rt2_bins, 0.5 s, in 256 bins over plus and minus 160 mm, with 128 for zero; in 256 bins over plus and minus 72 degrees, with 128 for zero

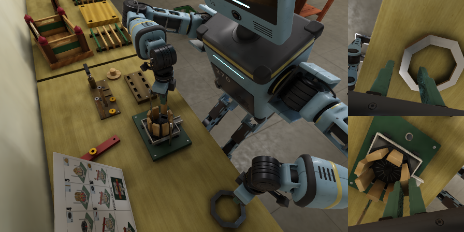R 412 -78 983, 0 0 -100, -78 -63 0, 11. L 370 367 876, 0 0 -100, 99 11 0, 40. Base. Camera 687 383 1566, -36 -50 -79, -83 55 3

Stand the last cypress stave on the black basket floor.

0 128 128 111 128 128 128 255 128 128 128 128 128 128 163 128 128 128
